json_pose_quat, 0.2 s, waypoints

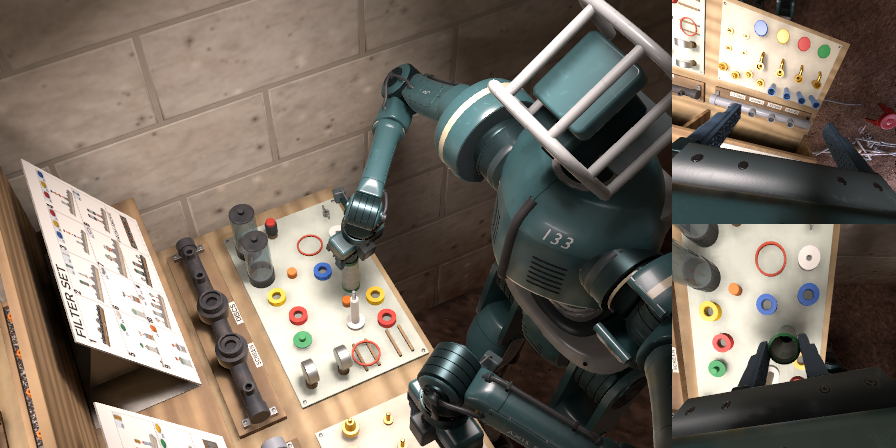R 256 -355 106, 5 -26 -97, -98 -19 0, 39. L 406 199 413, 0 0 -100, 0 100 0, 110. Base. Camera 721 586 1530, -27 -57 -78, -88 48 -5
{"right": {"position": [0.256, -0.355, 0.106], "rotation": [0.084, 0.765, -0.631, 0.101], "gripper": 0.039}, "left": {"position": [0.406, 0.199, 0.413], "rotation": [0.000, 0.000, 1.000, 0.000], "gripper": 0.110}, "base": [0.000, 0.000, 0.000]}

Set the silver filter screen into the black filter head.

{"right": {"position": [0.271, -0.352, 0.138], "rotation": [0.081, 0.781, -0.610, 0.104], "gripper": 0.036}}
